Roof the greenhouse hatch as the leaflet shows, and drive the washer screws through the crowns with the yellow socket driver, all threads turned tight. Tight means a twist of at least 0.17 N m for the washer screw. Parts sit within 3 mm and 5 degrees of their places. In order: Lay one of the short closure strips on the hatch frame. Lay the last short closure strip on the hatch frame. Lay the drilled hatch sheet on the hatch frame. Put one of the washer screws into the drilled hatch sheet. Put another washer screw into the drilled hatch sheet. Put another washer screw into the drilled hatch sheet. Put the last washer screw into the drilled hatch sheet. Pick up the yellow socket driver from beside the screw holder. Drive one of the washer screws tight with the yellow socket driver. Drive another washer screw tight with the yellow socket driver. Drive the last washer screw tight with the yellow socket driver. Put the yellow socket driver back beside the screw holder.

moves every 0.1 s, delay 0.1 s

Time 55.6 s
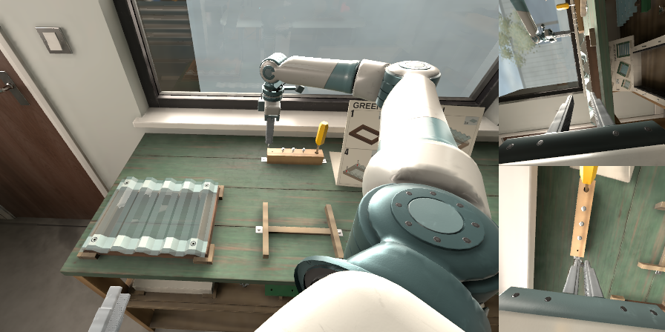C544 R516632421500600500496500400011e585557372 L426643297504500600500600500040e425645144 E455544

R445492458499500500500
R444494457
R444495457
R444497457499500500500
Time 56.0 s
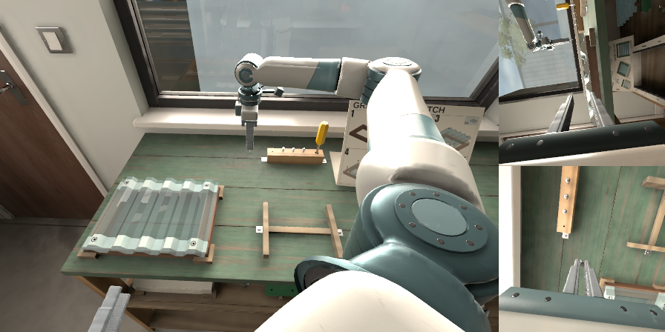C544 R500629410500600500496500400011e576556376 L426643297504500600500600500040e426645144 E455544

R444497457e455500513
R443497457 Le500501501
R443497457
R444497457
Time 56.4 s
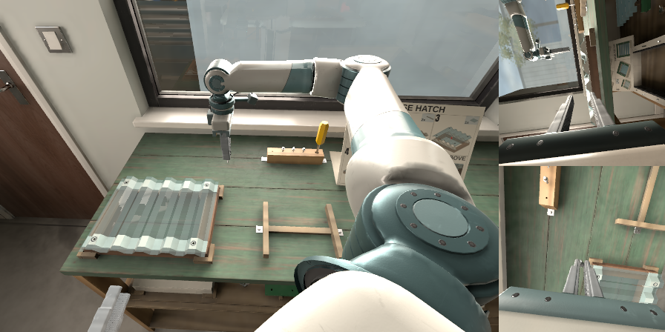C544 R478628394501600499496499400011e562556381 L426643297504500600500600500040e426645144 E455544

R445498457
R444498457499500501500
R443497457
R443498457
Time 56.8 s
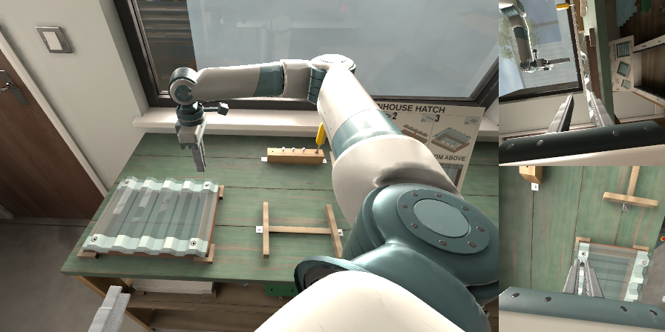C544 R459628380501600499496499400011e544557383 L426643297504500600500600500040e426645144 E455544

R444497457
R445498458499500500500e439499493
R445497458e439498490
R444498458
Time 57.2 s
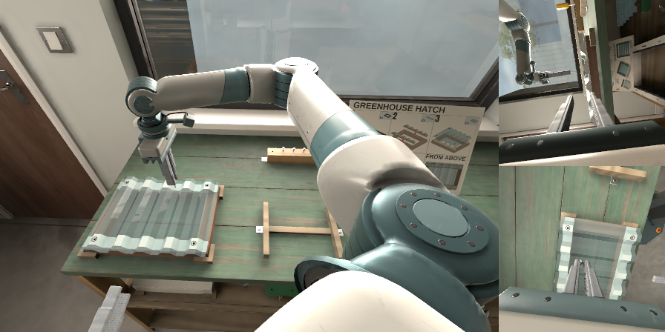C544 R440627365500600498496498400011e523558382 L426643297504500600500600500040e426645144 E455544

R444499457
R444499457
R445500458
R445501458
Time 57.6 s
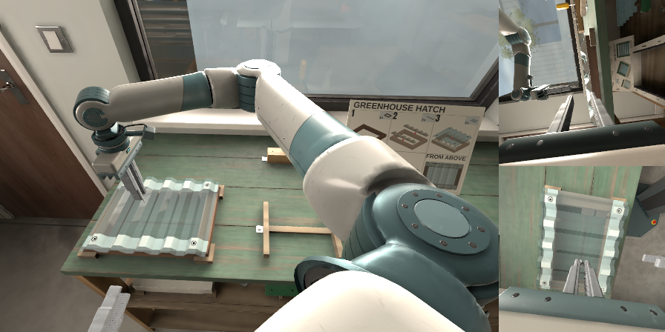C544 R421627351501600497496497400011e502558377 L426643297504499600500600501040e427645144 E455544

R445504458e441503469
R447506460499500501500e446503468
R455510466
R466514474
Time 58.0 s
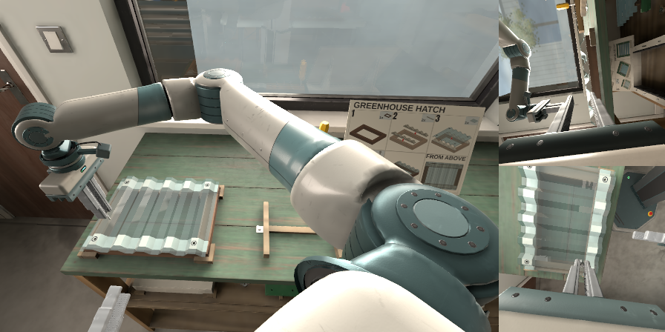C544 R402628337501600497496497400011e482559367 L426643297504499600500600501040e427645144 E455544

R480518484
R491518493
R499513498
hold
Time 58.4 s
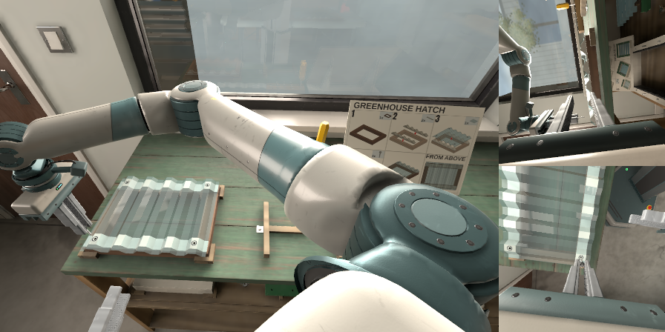C544 R393634330501600497496497400011e473563360 L426643297504499600500600501040e427645145 E455544

hold
hold
R501499500
hold
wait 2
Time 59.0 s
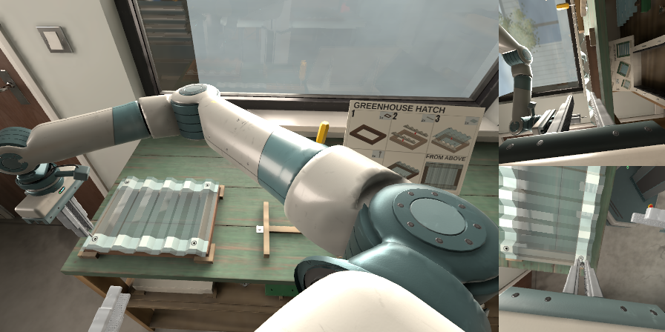C544 R393636330500600497496497400011e473564360 L426643297504499600500600501040e427645144 E455544

hold
hold
hold
R502499501
R503499501
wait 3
R501500500
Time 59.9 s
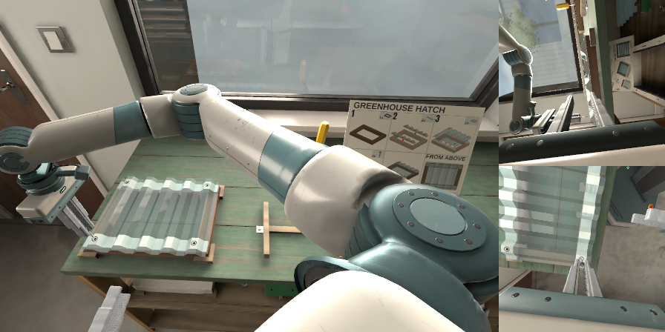C544 R393636330500600497496497400011e474564360 L426643297504499600500600501040e427645144 E455544

R501502500
R502504501
R502505501
R502506501
R502506500
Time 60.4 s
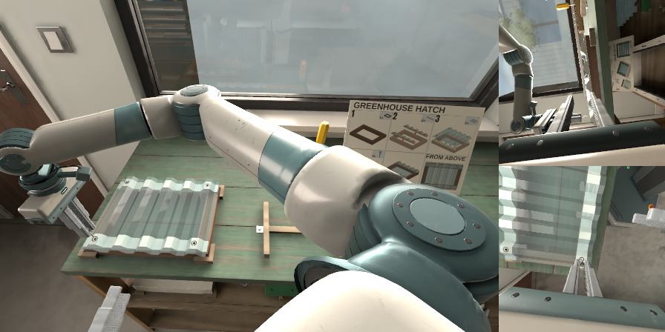C544 R393637331500600497496497400011e474565360 L426643297504499600500600501040e427645144 E455544

R501507500
R501507500
R501507500
R502506499
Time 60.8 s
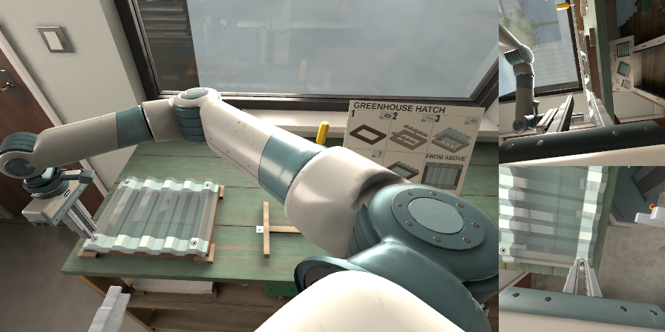C544 R393640331500600497496497400011e474566360 L426643297504499600500600501040e427645144 E455544

R502506499
R501506500
R501506500
R501506500
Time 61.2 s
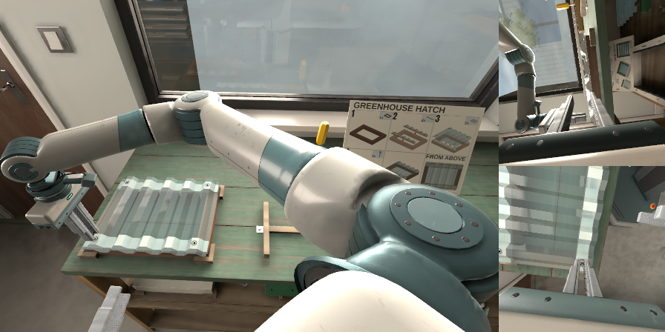C544 R393642331500600497496497400011e474568360 L426643297504499600500600501040e427645144 E455544

R501506500
R501506500
hold
R501499500
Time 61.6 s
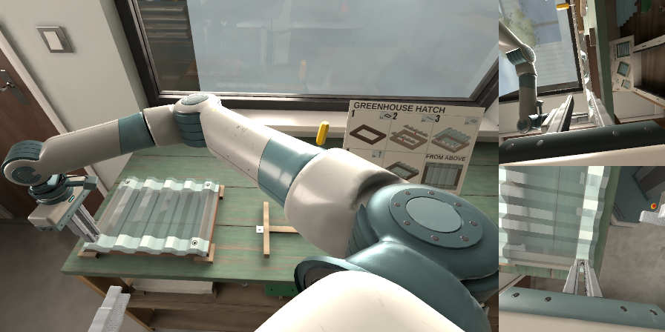C544 R393644331500600497496497400011e474569360 L426643297504499600500600501040e427645145 E455544

hold
hold
hold
hold
hold
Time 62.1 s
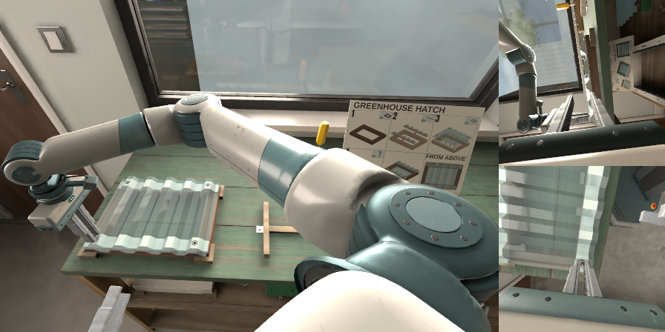C544 R393644331500600497496497400011e474569360 L426643297504499600500600501040e427645145 E455544

R502499500500500501513
hold
hold
hold
R501496500
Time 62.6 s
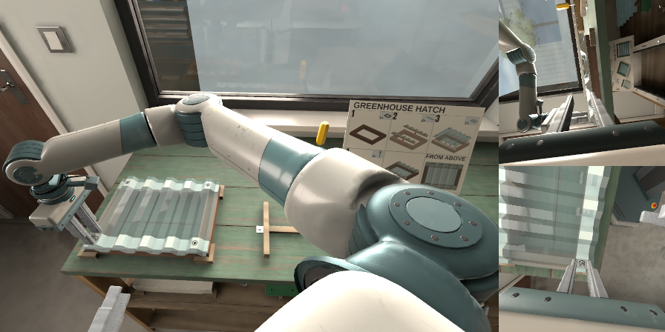C544 R393644331500600497496496400024e474569360 L426643297504499600500600501040e427645144 E455544

R501487500
R502478501
R506474503501500500500
R513476508
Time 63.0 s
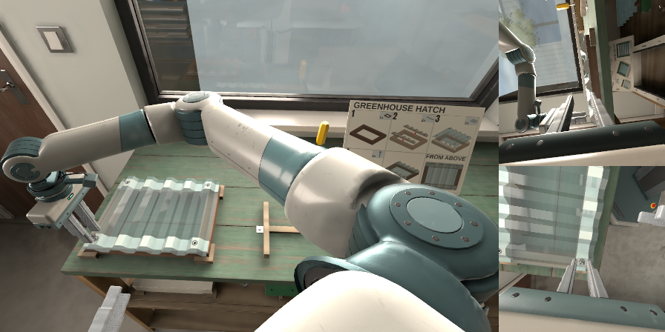C544 R393642331500600496496496400024e474568360 L426643297504499600500600501040e427645144 E455544

R526479516
R538483525
R549487533e545491529
R555490537
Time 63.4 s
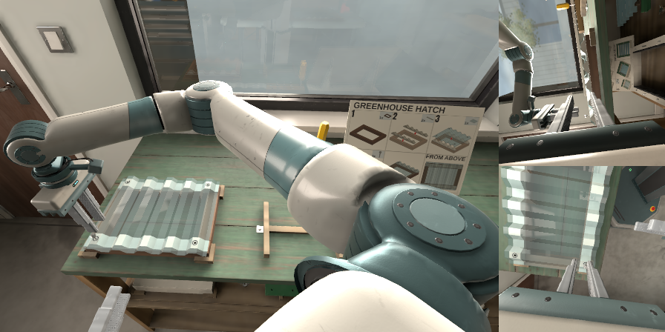C544 R400634336499600498496498400024e481564366 L426643297504499600500600501040e427645145 E455544

R557493538
R558495538
R558496538500500499500
R558497538
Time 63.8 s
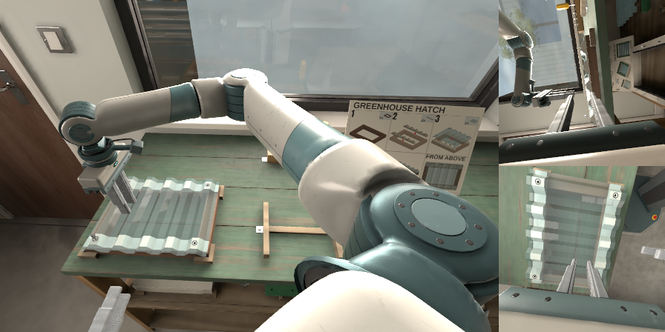C544 R418631348499600497496497400024e500562376 L426643297504499600500600501040e426645144 E455544

R558497538e558495515
R558497538e559495512
R557497538501500499500e559495509
R558498538e560496506
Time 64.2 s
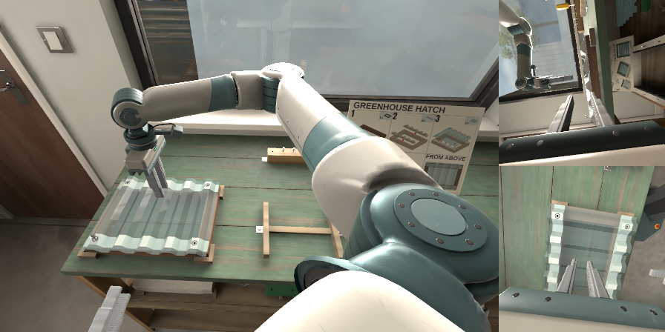C544 R438631362499600498496498400024e521561382 L426643297504499600500600500040e426645144 E455544

R558499538e559496503
R558499538e559497500
R557498537e556497497
R557498537e555496495 Le499500501
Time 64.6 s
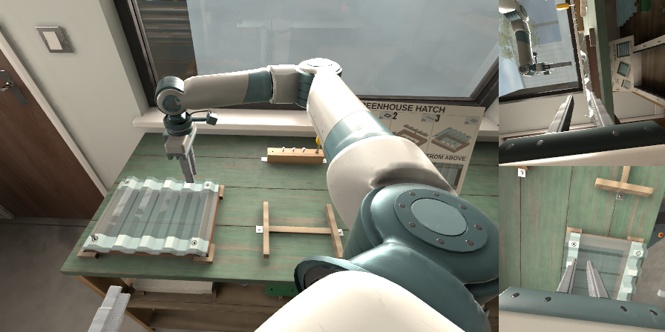C544 R457630375500600498496498400024e542559383 L426643297504499600500600500040e426645144 E455544

R557498538501500500500e553494493
R557498538 Le501503501
R557497538
R557497538
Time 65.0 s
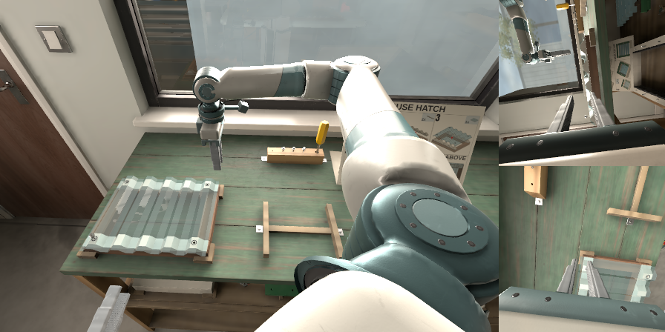C544 R474629386500600498496498400024e561557381 L426642297504500600500600500040e426645144 E455544

R557499537
R557499538501500499500
R557499537
R557500538
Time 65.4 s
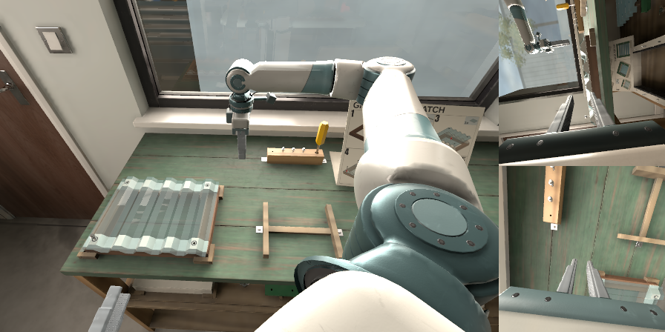C544 R496630401499600499496498400024e577556376 L426643297504500600500600500040e426645144 E455544

R557501537
R556502537
R555504536
R551508533
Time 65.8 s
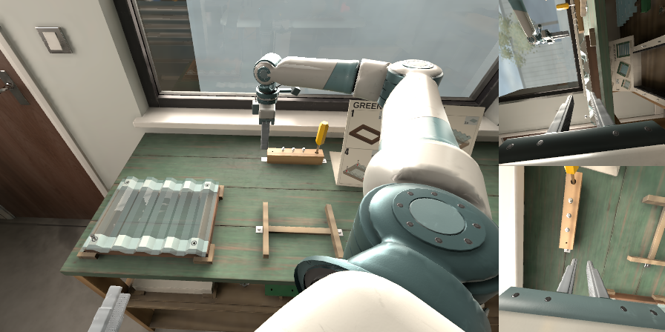C544 R515631415500600499496499400024e588556371 L426643297504500600500600500040e426645144 E455544

R541512526502500500500
R529516518
R515518510
R506517504
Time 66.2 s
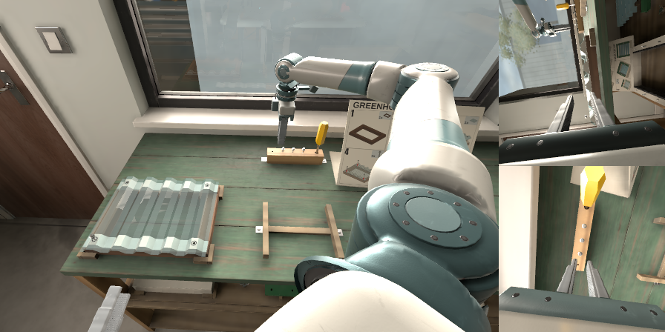C544 R530635425499600499496499400024e593556368 L426643297504500600500600500040e426645144 E455544

R501512500
hold
hold
hold
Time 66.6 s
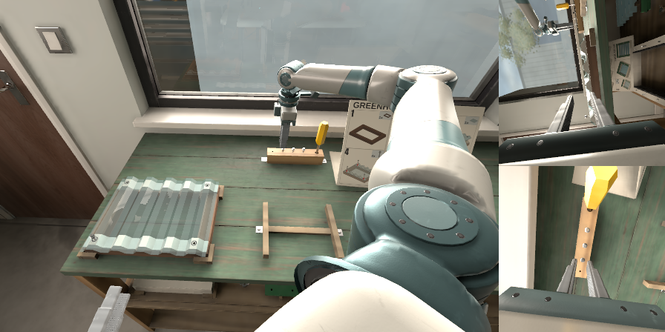C544 R531640426500600500496500400024e593558368 L426643297504500600500600500040e426645144 E455544

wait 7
R499498498
hold
hold
hold
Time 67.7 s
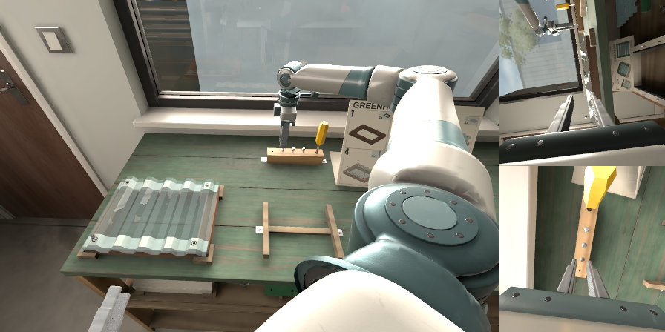C544 R531640426500600500496500400024e593558368 L426643297504500600500600500040e426645144 E455544

R501505499
R501512499
R502518498
R502518498
R502512498
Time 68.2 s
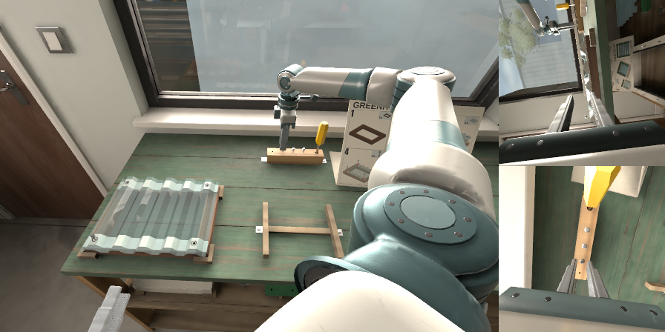C544 R531643426500600500496500400024e593558368 L426643297504500600500600500040e426645144 E455544

R501505499500500500500
hold
hold
hold
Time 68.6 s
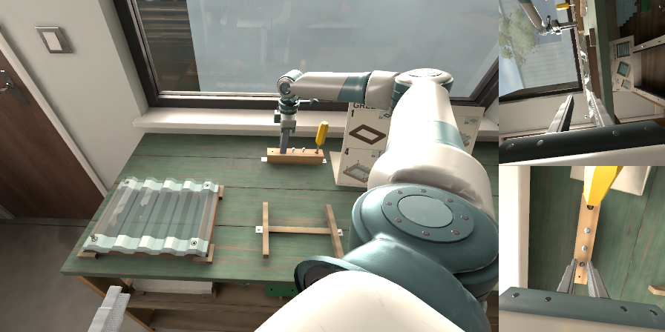C544 R532646426500600500496500400024e592559369 L426643297504500600500600500040e426645144 E455544

R500499498500500500476
hold
hold
hold
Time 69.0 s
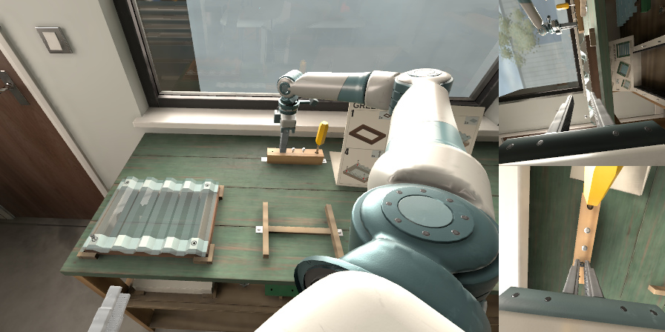C544 R532647426500600500496500400011e592559369 L426643297504500600500600500040e426645144 E455544

R500495499
R500489499
R500482499
R500478498
R500477498
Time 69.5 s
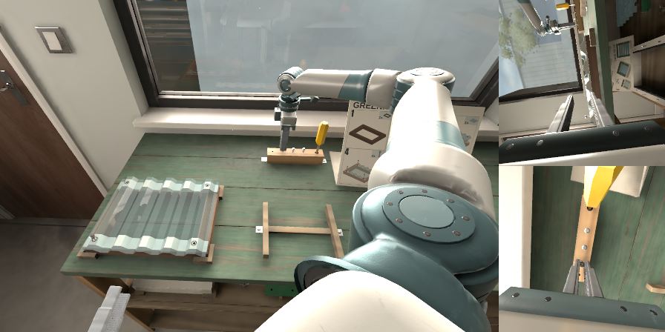C544 R532643426500600500496500400011e593559368 L426643297504500600500600500040e426645144 E455544

R500479499
R500484499
hold
R500495499
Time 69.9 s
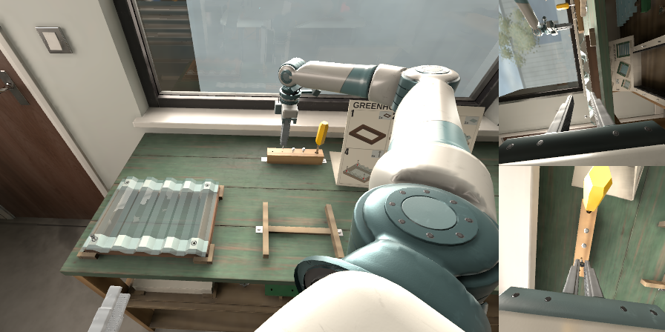C544 R532637426500600500496500400011e594557368 L426643297504500600500600500040e426645144 E455544

hold
hold
hold
R495492497
R489486495
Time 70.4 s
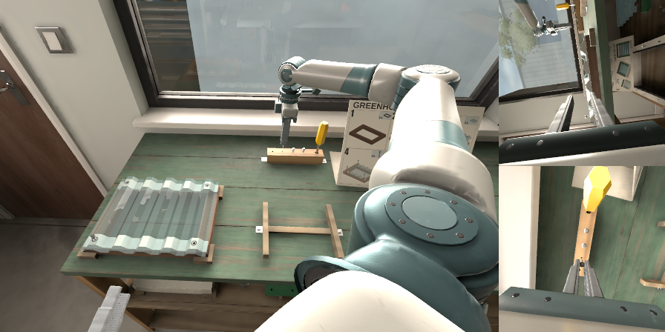C544 R532636426500600500496500400011e594557368 L426643297504500600500600500040e426645144 E455544

R474482491e488494508
R460482486
R447486482
R440489480
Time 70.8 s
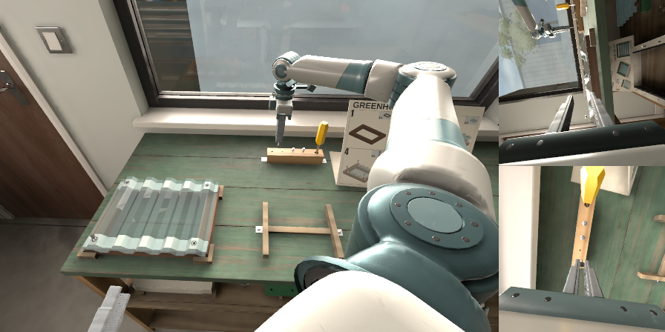C544 R525632423500600500496500400011e590556370 L426643297504500600500600500040e426645144 E455544

R436492479
R436494479499500500500
R435495479
R435496478
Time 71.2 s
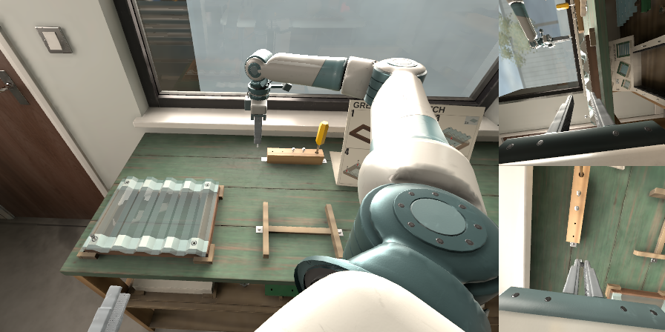C544 R504629417500600500496500400011e578556376 L426643297504500600500600500040e426645144 E455544

R435497478e451501514
R435497478e447498513
R435497479500500501500
R435497479
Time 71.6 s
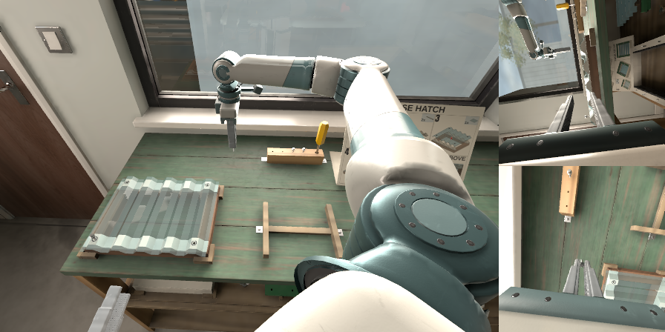C544 R482628410500600499496499400011e561557381 L426643297504500600500600500040e426645144 E455544

R436497479
R436498478
R436498478
R435497478
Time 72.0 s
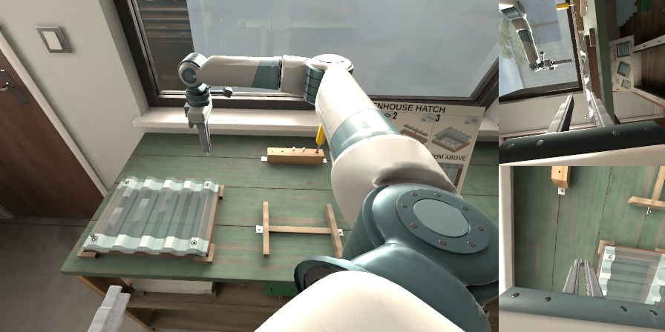C544 R460627403500600499496499400011e543557383 L426643297504500600500600500040e427645144 E455544

R435497479e436499495
R435497479500500500500
R436498479
R436499479
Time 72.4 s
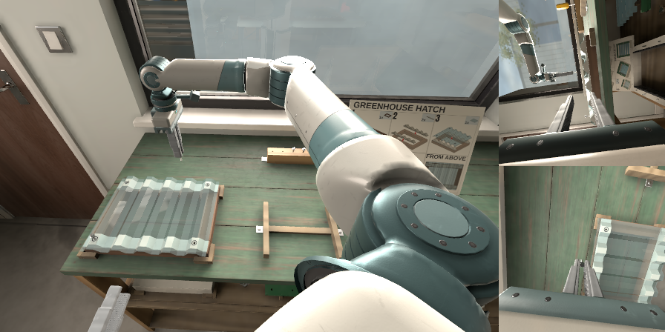C544 R438627396500600499496499400011e522557382 L426643297504500600500600500040e427645144 E455544

R436500479500500501500
R436501479
R437503479e433502472
R440506480e436501468 Le498499501
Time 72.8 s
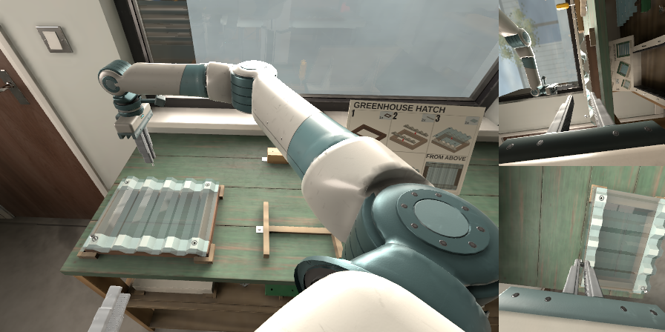C544 R416627390500600498496498400011e500558376 L426643297504500600500600500040e427645144 E455544

R450510483
R462514488
R478516493500500501500
R490518497
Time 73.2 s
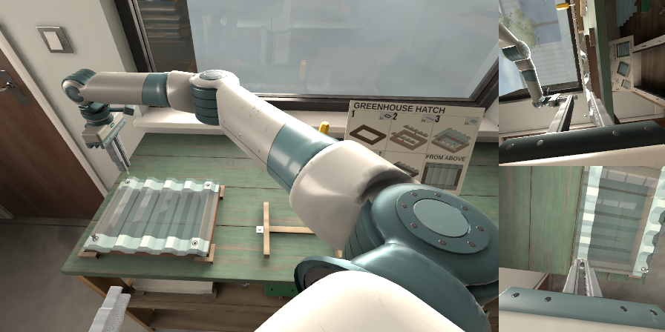C544 R398631384501600498496498400011e481560366 L426643297504499600500600501040e427645144 E455544

R498513499
hold
hold
hold
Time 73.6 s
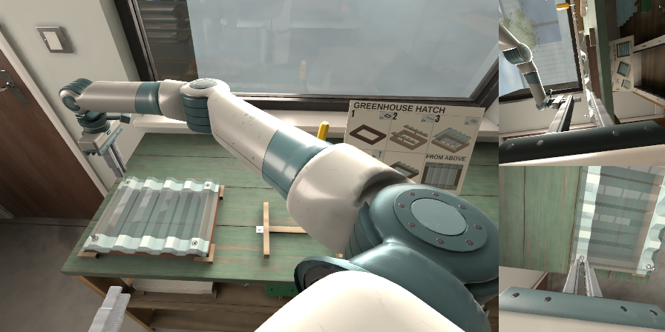C544 R395636383500600497496497400011e478563363 L426643297504499600500600500040e427645144 E455544

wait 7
R502499500
R503500500
hold
hold
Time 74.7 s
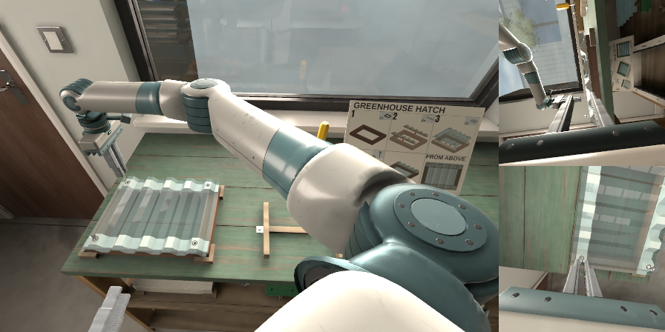C544 R395636383500600497496497400011e478563364 L426643297504499600500600501040e427645144 E455544

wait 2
R502501500
R503503500
R503505500
R502505499
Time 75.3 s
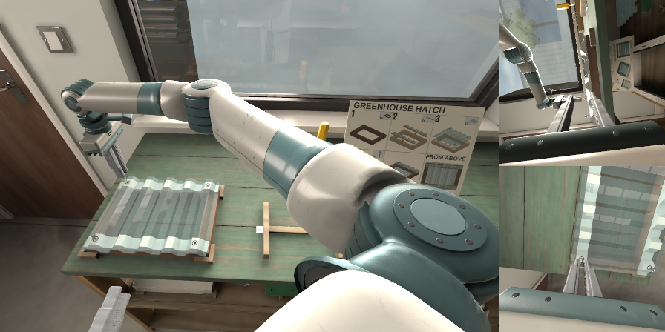C544 R396637383500600497496497400011e478563364 L426643297504499600500600501040e427645144 E455544

R502506499
R501506499
R501506499
R501506499
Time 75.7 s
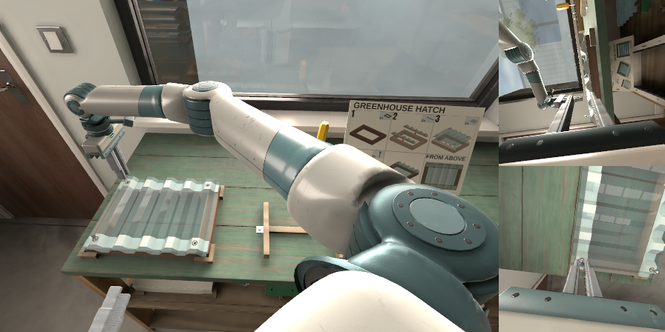C544 R396639383500600497496497400011e479564364 L426643297504499600500600501040e427645144 E455544

R501506499501500500500
R502507500
R502506500
R501506500
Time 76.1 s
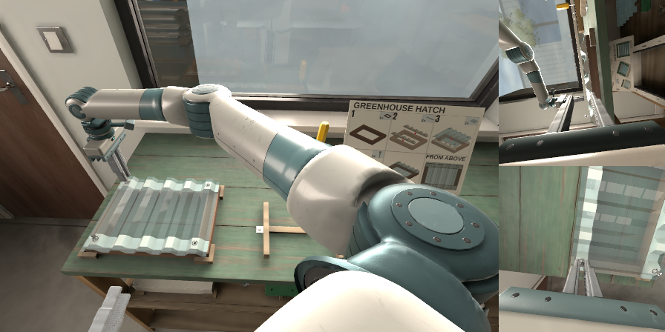C544 R396641383500600498496498400011e478566364 L426643297504499600500600501040e427645144 E455544

R501506500
R501506499
R501506499
hold
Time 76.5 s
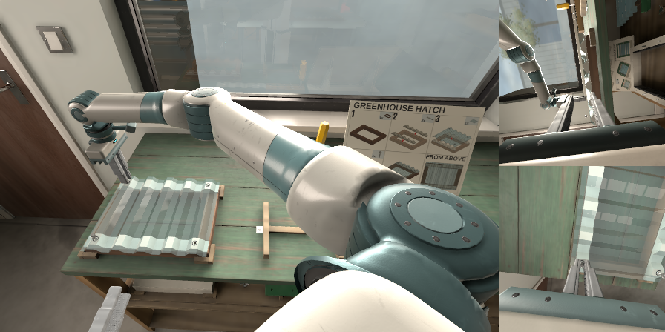C544 R396644383500600498496498400011e478567363 L426643297504499600500600501040e427645144 E455544

R502499499
hold
hold
hold
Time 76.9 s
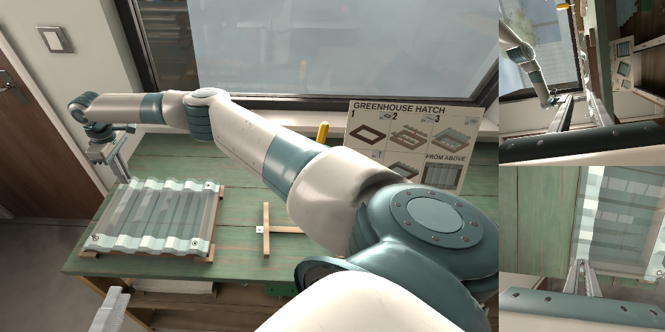C544 R396644383500600498496498400011e478567363 L426643297504499600500600501040e427645144 E455544

hold
hold
R502499499500500500513
hold
hold
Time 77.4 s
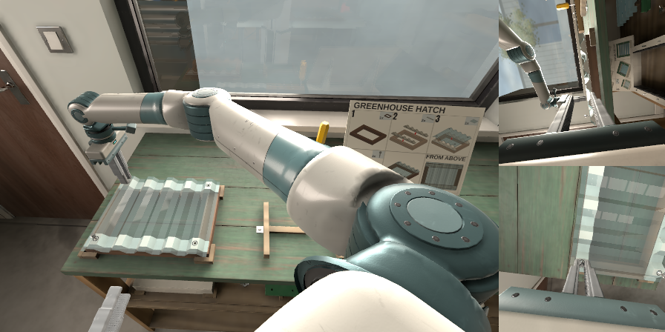C544 R396644383500600498496498400024e478567363 L426643297504499600500600501040e427645144 E455544

hold
R501495500
R501485500
R503476500
